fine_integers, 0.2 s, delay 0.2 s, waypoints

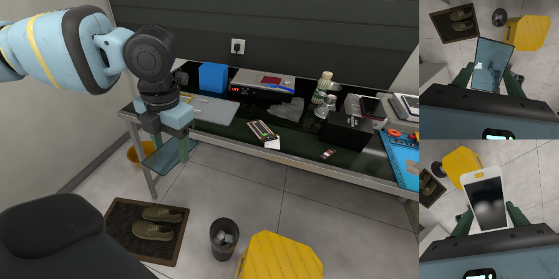R 418 -264 195, 0 0 -100, -1 -100 0, 73. L 418 292 197, 0 -1 -100, 0 -100 1, 66. Base. Camera 202 47 505, 63 41 -66, 55 -84 0
41848,-26379,19477,-31386,139,15,7336,41763,29195,19707,31333,54,-59,6637,0,0,0

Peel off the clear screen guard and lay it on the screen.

41743,-26418,19523,-31378,138,11,7103,41710,29184,19768,31341,54,-56,6400,977,-6780,154
